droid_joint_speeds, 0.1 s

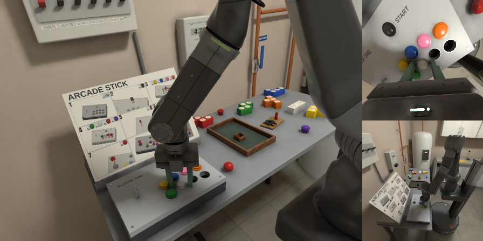R joints -47 40 104 0 36 84, 384 255 870, 0 0 -100, -59 -81 0, 43. Torso joints 468. Base. Camera -24 470 1305, 77 -45 -46, -54 -84 -9

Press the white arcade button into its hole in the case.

[0.01, -0.02, 0.00, 0.00, 0.02, -0.02, 0.61, -0.001, 0.000, 0.000, 0.00]
